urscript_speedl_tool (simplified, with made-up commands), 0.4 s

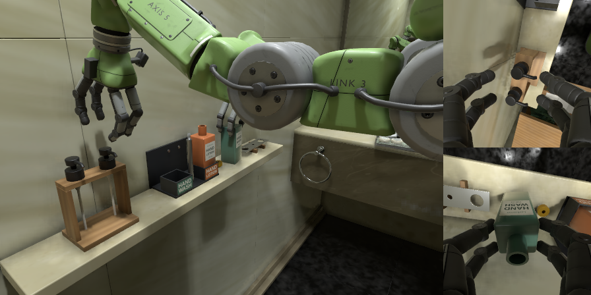R 28 269 915, -19 98 9, -45 0 -89, 52, tips 18 -34 147, 18 34 147, -18 34 147, -18 -34 147. L -227 154 555, -26 95 18, 83 31 -45, 59, tips 18 37 146, 18 -38 147, -18 -37 147, -18 37 146. Base. Camera 386, 0 35 94, 100 1 0

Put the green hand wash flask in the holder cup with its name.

right: speedl(in_tool([-0.005, 0.004, -0.044, 0.00, 0.01, -0.01]), a=5)
right: rq_move(189)
right: set_thumb([0.000, 0.073, -0.027])
right: set_index([0.000, -0.102, -0.045])
right: set_middle([0.000, -0.102, -0.045])
right: set_ring([0.000, 0.103, -0.045])
left: speedl(in_tool([0.000, 0.000, 0.000, 0.00, 0.00, 0.00]), a=5)
left: rq_move(136)
left: set_thumb([0.000, 0.000, 0.000])
left: set_index([0.000, 0.000, 0.000])
left: set_middle([0.000, 0.000, 0.000])
left: set_ring([0.000, 0.000, 0.000])
set_base([0.000, 0.000, 0.000])
